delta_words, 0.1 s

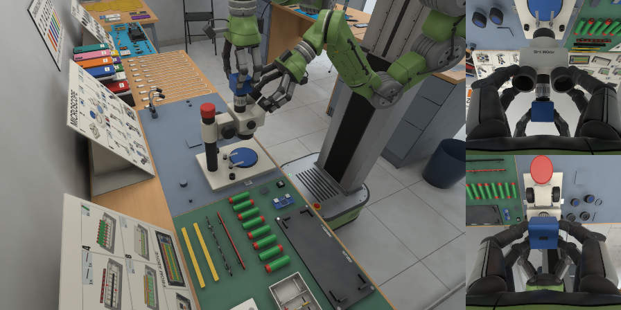R 21 296 587, 0 100 -1, -42 1 91, 42, tips 19 -28 146, 18 29 146, -18 29 146, -18 -29 146. L 81 368 615, -70 64 -32, 41 0 -91, 75, tips 19 46 146, 18 -45 146, -18 -44 146, -18 45 146. Base. Camera 614, 0 70 72, 100 0 0

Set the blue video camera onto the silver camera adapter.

R down 1 cw 2 close 15t500523492i500468488m500468489r500532487 L right 0 tipaway 0 close 15t498475496i510539492m510538490r510461491 B500500500
